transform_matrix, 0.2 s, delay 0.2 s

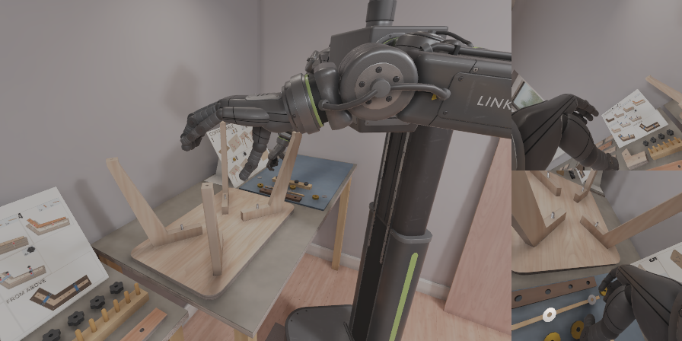R 216 -424 115, -25 4 -97, 96 11 -24, 26, tips 13 13 92, 13 65 92, 5 37 62, -8 34 55, -18 33 50. L 419 380 480, 50 -15 -85, -81 26 -52, 67, tips 12 1 105, 17 -79 106, 3 -79 105, -11 -79 102, -23 -80 90. Base. Camera 393 726 605, -6 -92 -39, -100 7 -1
right matrix: -0.100 0.963 -0.249 0.216 0.992 0.114 0.044 -0.424 0.071 -0.243 -0.968 0.115; gripper: 0.026; thumb: 0.013 0.013 0.092; index: 0.013 0.065 0.092; middle: 0.005 0.037 0.062; ring: -0.008 0.034 0.055; little: -0.018 0.033 0.050
left matrix: -0.301 -0.814 0.498 0.419 -0.954 0.258 -0.154 0.380 -0.003 -0.521 -0.853 0.480; gripper: 0.067; thumb: 0.012 0.001 0.105; index: 0.017 -0.079 0.106; middle: 0.003 -0.079 0.105; ring: -0.011 -0.079 0.102; little: -0.023 -0.080 0.090
base: 0.000 0.000 0.000

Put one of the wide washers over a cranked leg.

right matrix: -0.048 0.993 -0.109 0.196 0.999 0.050 0.019 -0.402 0.024 -0.108 -0.994 0.086; gripper: 0.016; thumb: 0.014 0.020 0.089; index: 0.015 0.056 0.089; middle: 0.005 0.036 0.060; ring: -0.008 0.034 0.054; little: -0.018 0.033 0.049
left matrix: -0.301 -0.813 0.498 0.419 -0.954 0.259 -0.153 0.379 -0.005 -0.521 -0.853 0.480
